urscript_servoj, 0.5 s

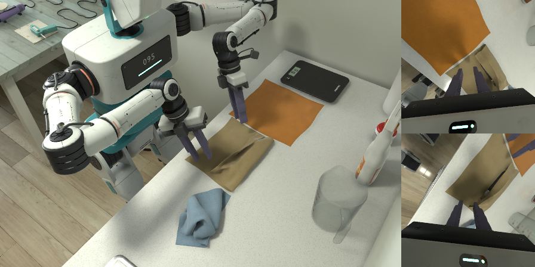R joints 107 33 -97 129 -99 77 -25, 401 -61 969, 36 14 -92, 78 51 38, 32. L joints 93 51 -82 136 -102 87 -34, 397 147 968, 36 -11 -92, 81 -46 37, 33. Torso joints 338. Base. Camera 863 -595 1837, -44 51 -74, 77 63 -3
servoj([1.8645, 0.5847, -1.6888, 2.2482, -1.7354, 1.3483, -0.4324]) # right
rq_move(191) # right
servoj([1.6234, 0.8934, -1.4388, 2.3734, -1.7853, 1.5225, -0.5892]) # left
rq_move(189) # left
set_torso([0.338])
set_base([0.000, 0.000, 0.0000])

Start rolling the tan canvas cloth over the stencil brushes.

servoj([1.8601, 0.5551, -1.6597, 2.1556, -1.5561, 1.3837, -0.7998]) # right
rq_move(183) # right
servoj([1.6380, 0.8679, -1.4250, 2.2864, -1.6207, 1.5629, -0.9251]) # left
rq_move(183) # left
set_base([0.000, 0.000, -0.0003])
